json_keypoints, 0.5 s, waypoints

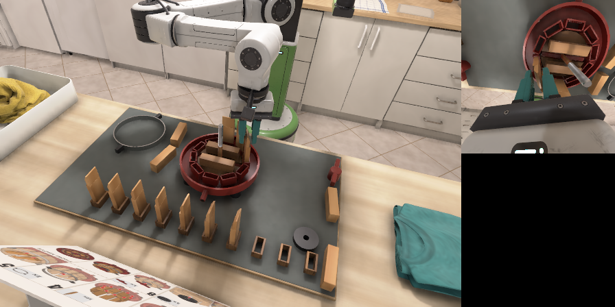R 730 24 140, 0 1 -100, 26 -96 -1, 21. Base. Camera 1292 97 614, -71 -15 -69, -24 97 5
{"arm": {"points": [730.4, 22.8, 259.8, 725.1, 43.4, 140.0, 735.8, 3.9, 139.7]}, "base": [0.0, 0.0, 0.000]}

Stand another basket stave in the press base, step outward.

{"arm": {"points": [739.2, 23.7, 310.9, 733.8, 45.7, 191.0, 744.6, 3.3, 190.8]}}
